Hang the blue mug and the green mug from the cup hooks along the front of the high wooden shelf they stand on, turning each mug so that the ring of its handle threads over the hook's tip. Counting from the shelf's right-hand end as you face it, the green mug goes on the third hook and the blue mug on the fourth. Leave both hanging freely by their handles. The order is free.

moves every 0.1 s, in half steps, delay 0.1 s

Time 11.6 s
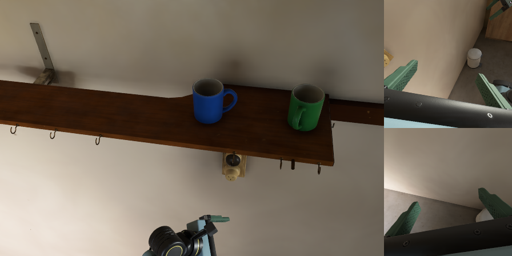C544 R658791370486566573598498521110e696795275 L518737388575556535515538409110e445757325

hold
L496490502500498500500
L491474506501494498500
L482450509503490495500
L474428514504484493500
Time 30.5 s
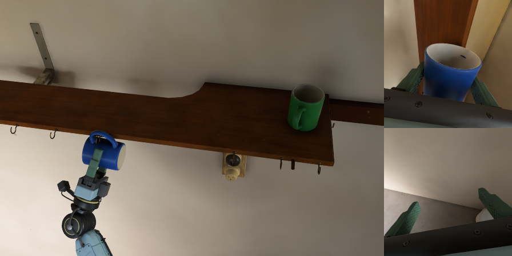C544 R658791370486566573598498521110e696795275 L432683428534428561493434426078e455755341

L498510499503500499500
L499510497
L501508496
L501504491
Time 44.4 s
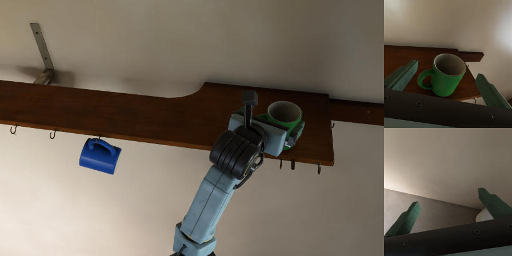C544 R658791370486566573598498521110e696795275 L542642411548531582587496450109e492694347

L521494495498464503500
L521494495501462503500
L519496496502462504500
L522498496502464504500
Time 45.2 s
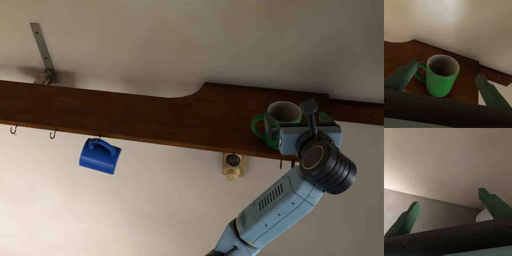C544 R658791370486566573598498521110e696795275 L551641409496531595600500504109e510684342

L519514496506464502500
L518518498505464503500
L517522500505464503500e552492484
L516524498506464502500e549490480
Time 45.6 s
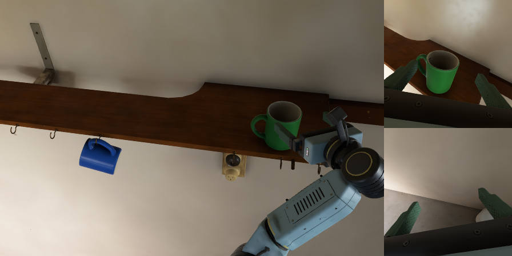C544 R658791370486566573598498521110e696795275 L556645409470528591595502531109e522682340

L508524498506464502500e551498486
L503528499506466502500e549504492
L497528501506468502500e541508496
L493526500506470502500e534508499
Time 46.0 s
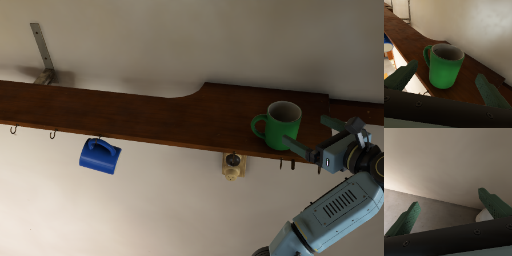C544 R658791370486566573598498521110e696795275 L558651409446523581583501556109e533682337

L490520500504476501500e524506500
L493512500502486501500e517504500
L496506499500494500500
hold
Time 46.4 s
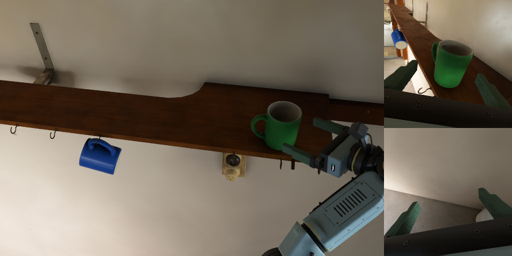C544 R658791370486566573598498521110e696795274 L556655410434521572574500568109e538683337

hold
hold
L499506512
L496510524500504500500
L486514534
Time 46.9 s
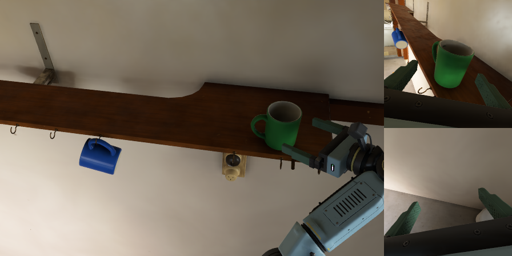C544 R658791370486566573598498521110e696795275 L556656410434521572573500568109e539684337

L475514541
L469512542
L470510538
L473508530
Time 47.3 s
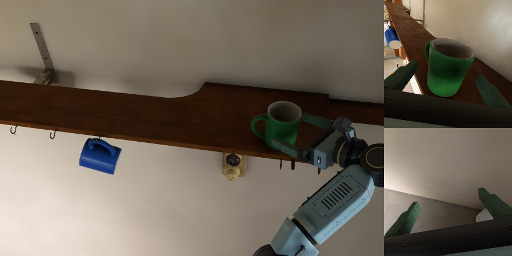C544 R658791370486566573598498521110e696795275 L551659419435521573574500567109e536686341

L480506523500502500500
L489504512
hold
hold
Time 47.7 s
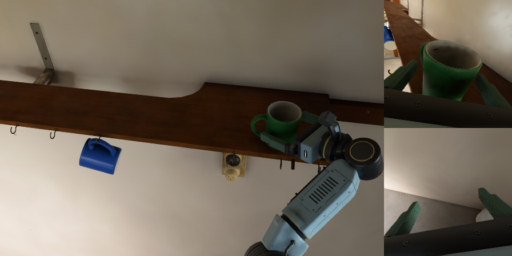C544 R658791370486566573598498521110e696795275 L547660424435521573575500566109e532687343

L501500498500500500460
L500500500500500500460
L500500500500500500460
L500500500500500500460
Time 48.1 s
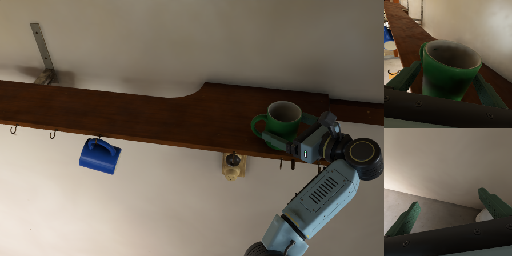C544 R658791370486566573598498521110e696795275 L547660424435521573575500566091e532687343

L502500501500500500460
L500500500500500500490
L501498498500500500490
L496492495500500500490
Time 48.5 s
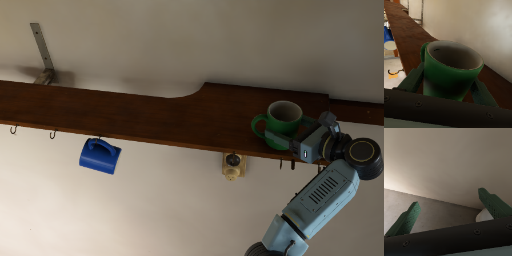C544 R658791370486566573598498521110e696795275 L547660424435521573575500566076e532687343

L493486488
L488478482
L487474479
L488474482
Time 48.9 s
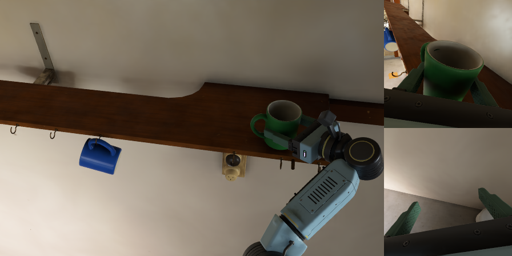C544 R658791370486566573598498521110e696795275 L545658422435521573575500566076e531685342

L490480486
hold
L499496497
hold
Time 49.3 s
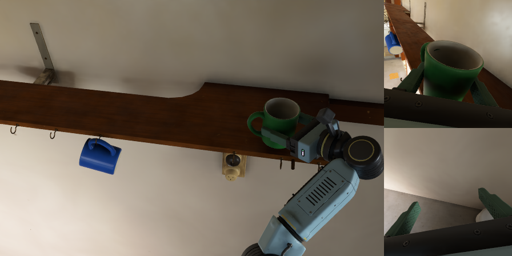C544 R658791370486566573598498521110e696795275 L543654419435521573575499566076e530683340

hold
L494498494498502506500
L488496489497504512500
L479492481497508519500
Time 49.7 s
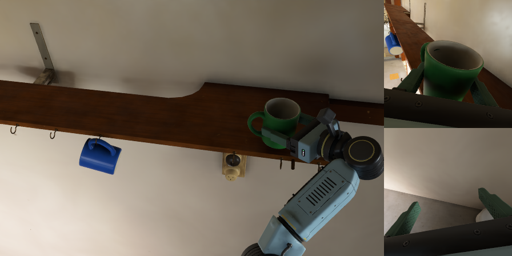C544 R658791370486566573598498521110e696795275 L543654418435520574575501566076e529683340

L475492473497510527500
L469494467496512531500
L468496462495514533500
L467502456495514533500
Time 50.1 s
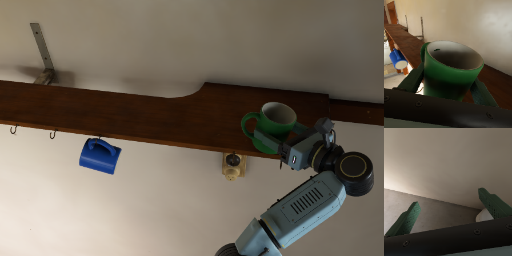C544 R658791370486566573598498521110e696795275 L538652413438510578578517560076e514680338

L468508452494512534500
L469514450494512534500
L470520451494510534500
L470532455495508535500
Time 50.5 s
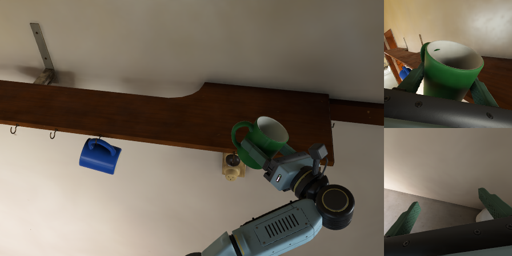C544 R658791370486566573598498521110e696795274 L531653402446497584577540550076e494680332

L470544463495508535500
L470554473495506535500
L471564483494504537500
L473572494494502537500e447530489
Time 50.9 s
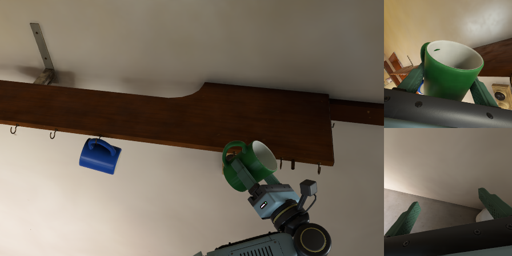C544 R658791370486566573598498521110e696795275 L524663393454485588565561545076e478684327

L475576505495502535500e454532493
L479570513496502534500e461532500
L485560519496502531500
L493544517496502524500
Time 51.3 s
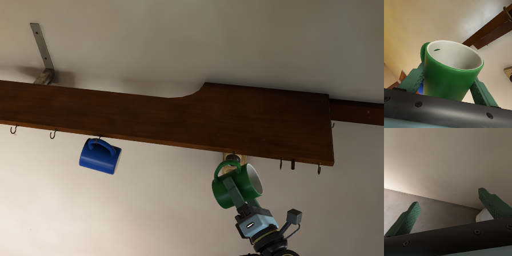C544 R658791370486566573598498521110e696795274 L518679394461476589547578542076e468692326

L498526513499502516500e487520508
L500510507500500507500e493514510
L501502503
hold
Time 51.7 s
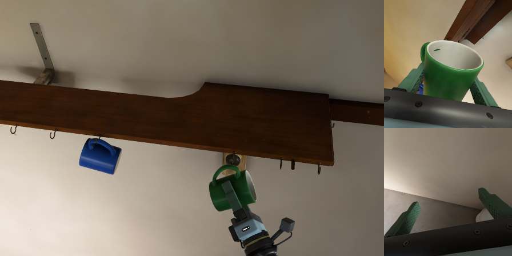C544 R658791370486566573598498521110e696795274 L517686396465472590536584540076e465696328

hold
hold
hold
L503494507502500501500
L507492514504500501500
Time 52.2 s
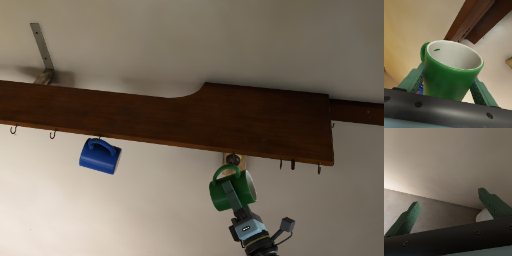C544 R658791370486566573598498521110e696795274 L517686397465472589536584540076e465696328

L509492518504500501500
L510494521503500502500
L507498522
L504502519
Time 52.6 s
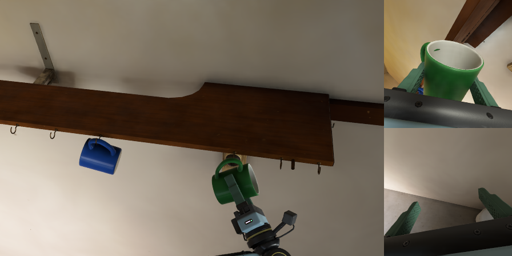C544 R658791370486566573598498521110e696795274 L519684401465469589536583543076e467695330

L502500518
L505502518
L505504518
L503506517503500499500
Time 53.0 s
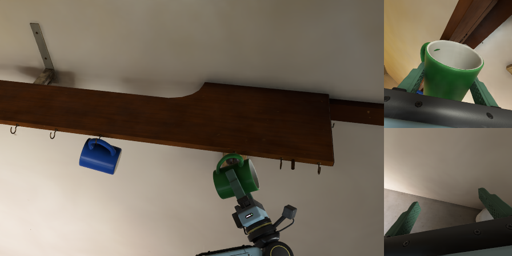C544 R658791370486566573598498521110e696795274 L520685405465469589536583543076e469696332

L502508511506502499500
L501510506507502500500
L501512503507500500500e505500503
L500512500506500499500e506496502
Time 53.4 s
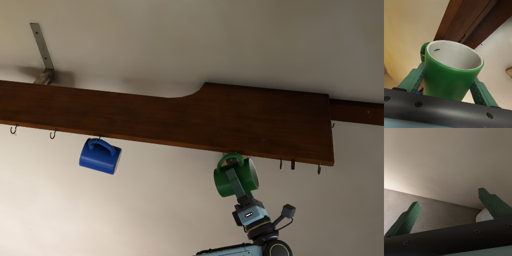C544 R658791370486566573598498521110e696795274 L520687408466466588537581546076e470697334

L501508498504500501500e506494499
L498506496e504490493
L498504496502500501500e503492495
Le503498499
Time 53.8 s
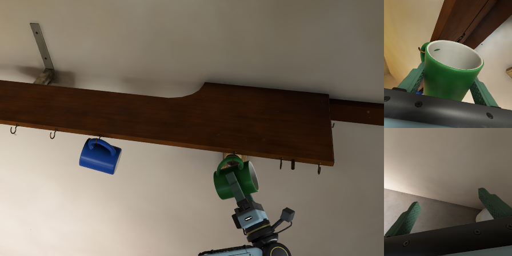C544 R658791370486566573598498521110e696795274 L520689407466464587536580548076e471695334

hold
hold
L500500500500500500534
hold
hold
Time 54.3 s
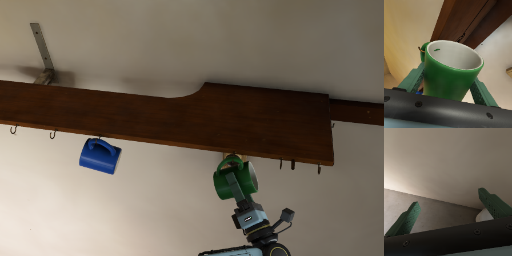C544 R658791370486566573598498521110e696795274 L520690407466464587536580548079e471695334

hold
hold
hold
L501500498
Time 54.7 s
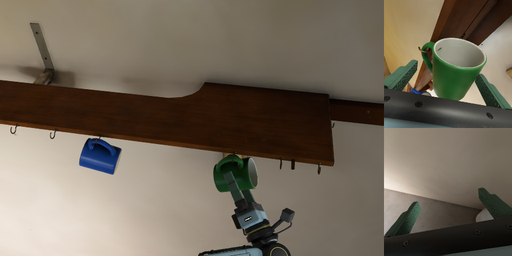C544 R658791370486566573598498521110e696795274 L520690407466464587536580548110e471695334

L511500491
L522500481
L535502470
L547502459
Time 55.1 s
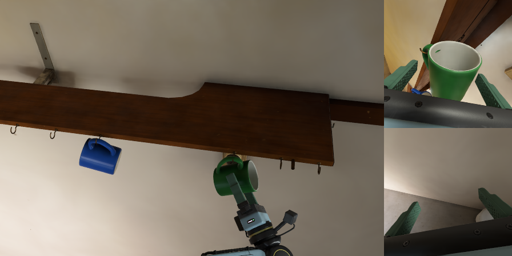C544 R658791370486566573598498521110e696795274 L523690405466464587537580548110e472694334

L559502453
L565504447e565464508
L561504449e573450489
L552500455502500501500e577440465
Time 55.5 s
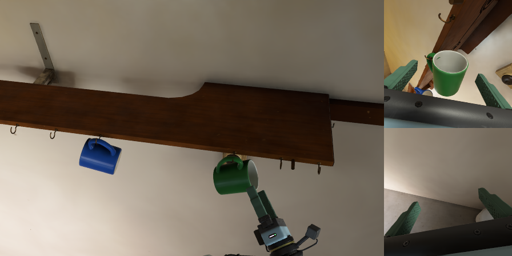C544 R658791370486566573598498521110e696795274 L535690395466464587537580548110e483688336

L537500467e563448460
L523500477500498500500e543468471
L509500490e523486487
L503500499e508496496
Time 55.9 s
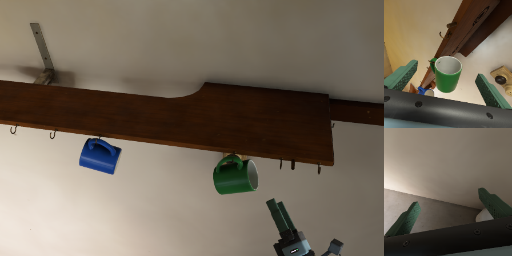C544 R658791370486566574598498521110e696795274 L544691387466463586536580548110e497678329

hold
hold
hold
hold
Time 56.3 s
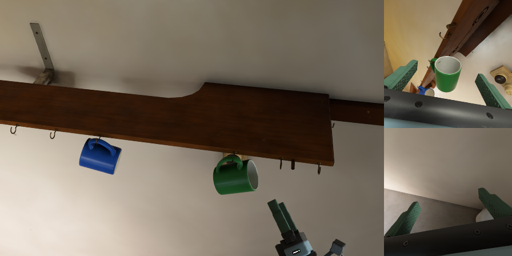C544 R658791370486566573598498521110e696795275 L544691387465464586536580548110e498677329

hold
hold
hold
hold
hold
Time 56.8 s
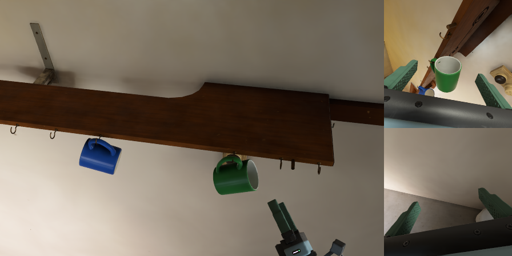C544 R658791370486566573598498521110e696795275 L544691387465464586536580548110e497677329

hold
hold
hold
hold
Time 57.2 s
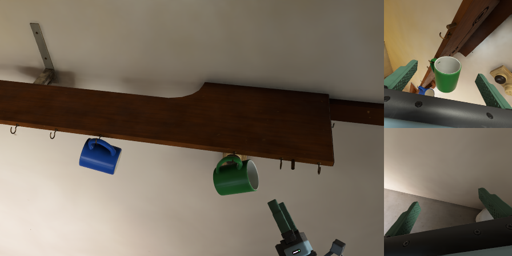C544 R658791370486566573598498521110e696795275 L544691387465464586536580548110e497677329

hold
hold
hold
hold
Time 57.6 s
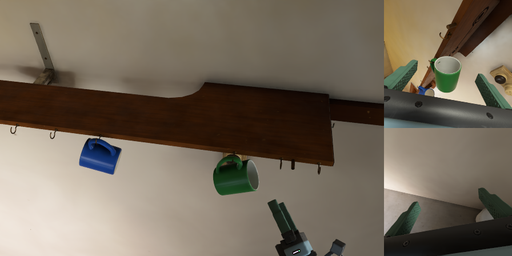C544 R658791370486566573598498521110e696795275 L544691387465464586536580548110e497677329

done
